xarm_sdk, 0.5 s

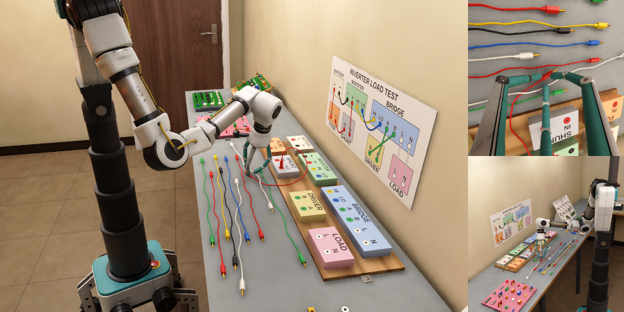R 465 -204 30, -3 31 -95, 81 57 15, 22, tips 0 -17 200, 15 9 200, -15 9 199. Base. Camera -107 -1194 703, 40 79 -47, 89 -46 -2
arm.set_servo_cartesian([465.2, -203.7, 29.7, 170.7, -15.5, 127.5])
arm.set_gripper_position(107)
arm.move_thumb(0.0, -17.3, 199.7)
arm.move_index(15.3, 8.6, 199.7)
arm.move_middle(-15.1, 8.8, 199.3)
base.move(0.0, 0.0, 0.0)

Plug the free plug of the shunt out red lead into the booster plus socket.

arm.set_servo_cartesian([462.8, -196.4, 12.4, 170.8, -15.6, 126.4])
arm.set_gripper_position(109)
arm.move_index(15.6, 8.7, 199.8)
arm.move_middle(-15.4, 8.9, 199.4)
